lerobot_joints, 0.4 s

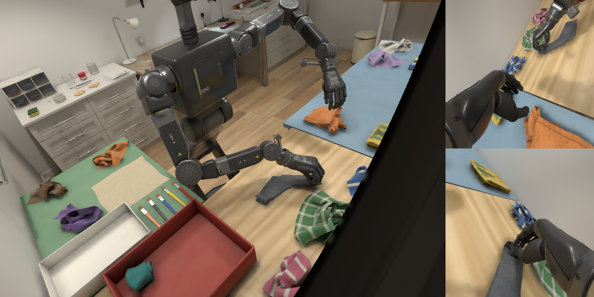R joints 35 13 -63 88 7 -44 36, 493 81 831, 27 18 -95, 77 54 33, 4, tips 16 39 123, 21 58 125, 4 58 125, -12 57 122, -27 58 110. L joints 0 98 -22 114 112 -29 -34, 376 374 968, 6 -5 -100, -76 64 -7, 40, tips 15 -19 124, 21 -74 126, 4 -74 125, -13 -75 122, -27 -76 109. Torso joints 357. Base. Camera 843 -561 1619, -63 44 -64, 68 72 -17
{"right_j1.pos": 35.2, "right_j2.pos": 13.2, "right_j3.pos": -63.1, "right_j4.pos": 88.0, "right_j5.pos": 6.7, "right_j6.pos": -44.1, "right_j7.pos": 36.4, "right_grip.pos": 4, "right_thumb_x.pos": 15.6, "right_thumb_y.pos": 39.0, "right_thumb_z.pos": 123.3, "right_index_x.pos": 21.3, "right_index_y.pos": 57.6, "right_index_z.pos": 125.4, "right_middle_x.pos": 4.2, "right_middle_y.pos": 58.1, "right_middle_z.pos": 125.1, "right_ring_x.pos": -12.2, "right_ring_y.pos": 57.0, "right_ring_z.pos": 121.9, "right_little_x.pos": -27.4, "right_little_y.pos": 57.8, "right_little_z.pos": 109.6, "left_j1.pos": 0.0, "left_j2.pos": 98.0, "left_j3.pos": -21.8, "left_j4.pos": 114.0, "left_j5.pos": 112.0, "left_j6.pos": -28.6, "left_j7.pos": -34.1, "left_grip.pos": 41, "left_thumb_x.pos": 15.0, "left_thumb_y.pos": -19.4, "left_thumb_z.pos": 124.4, "left_index_x.pos": 21.2, "left_index_y.pos": -74.1, "left_index_z.pos": 125.7, "left_middle_x.pos": 3.6, "left_middle_y.pos": -73.9, "left_middle_z.pos": 125.4, "left_ring_x.pos": -12.5, "left_ring_y.pos": -74.7, "left_ring_z.pos": 121.7, "left_little_x.pos": -27.5, "left_little_y.pos": -76.3, "left_little_z.pos": 109.4, "t1.pos": 357.3, "forward.pos": 0.0, "left.pos": 0.0, "turn_left.pos": 0.0}

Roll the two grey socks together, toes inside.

{"right_j1.pos": 40.2, "right_j2.pos": 9.4, "right_j3.pos": -64.0, "right_j4.pos": 81.6, "right_j5.pos": 13.1, "right_j6.pos": -46.6, "right_j7.pos": 33.4, "right_grip.pos": 24, "right_thumb_x.pos": 15.0, "right_thumb_y.pos": 25.6, "right_thumb_z.pos": 124.4, "right_index_x.pos": 21.3, "right_index_y.pos": 68.5, "right_index_z.pos": 125.5, "right_middle_x.pos": 4.1, "right_middle_y.pos": 68.5, "right_middle_z.pos": 125.5, "right_ring_x.pos": -12.2, "right_ring_y.pos": 68.3, "right_ring_z.pos": 121.9, "right_little_x.pos": -27.3, "right_little_y.pos": 69.6, "right_little_z.pos": 108.8, "left_j1.pos": 0.0, "left_j2.pos": 98.0, "left_j3.pos": -21.8, "left_j4.pos": 114.0, "left_j5.pos": 112.0, "left_j6.pos": -28.6, "left_j7.pos": -34.1, "left_grip.pos": 41, "left_thumb_x.pos": 15.1, "left_thumb_y.pos": -19.2, "left_thumb_z.pos": 124.4, "left_index_x.pos": 21.2, "left_index_y.pos": -74.1, "left_index_z.pos": 125.7, "left_middle_x.pos": 3.6, "left_middle_y.pos": -74.0, "left_middle_z.pos": 125.3, "left_ring_x.pos": -12.5, "left_ring_y.pos": -74.7, "left_ring_z.pos": 121.6, "left_little_x.pos": -27.5, "left_little_y.pos": -76.5, "left_little_z.pos": 109.4, "t1.pos": 357.3, "forward.pos": -0.1, "left.pos": 0.0, "turn_left.pos": 0.0}
